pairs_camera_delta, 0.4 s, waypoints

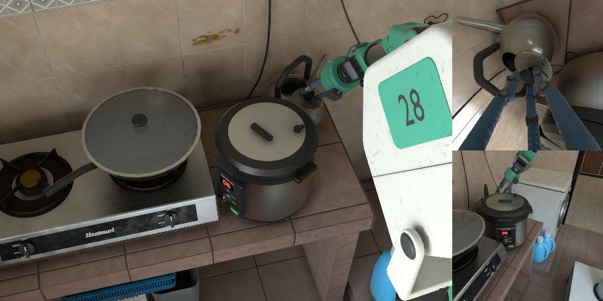R 256 -178 1962, -40 19 90, 60 80 9, 34. Camera 1635, -3 -63 -78

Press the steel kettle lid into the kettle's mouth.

position x=-2 y=-14 z=+18 rotation rx=-0.2 ry=-0.8 rz=-0.7 grip=-34
